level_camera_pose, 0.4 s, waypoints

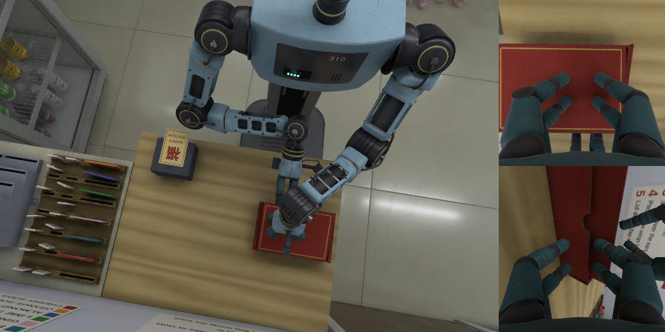R 102 996 121, -13 57 -81, -9 -82 -57, 30, tips 19 -23 131, 19 23 131, -19 23 131, -19 -23 131. L 96 957 23, -3 97 -23, -99 0 16, 30, tips 19 23 131, 19 -23 131, -19 -23 131, -19 23 131. Base. Camera 1919, 0 98 22, 100 0 0
R526749280487557419491418443030t500500500i500500500m500500500r500500500 L524739256497597477401500516030t500500500i500500500m500500500r500500500 B500500500

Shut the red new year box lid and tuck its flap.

R522748286487557419491418444032i500501500m500501500r500501500 L524746256498598483401500516030t499499499r500502500 B501500500
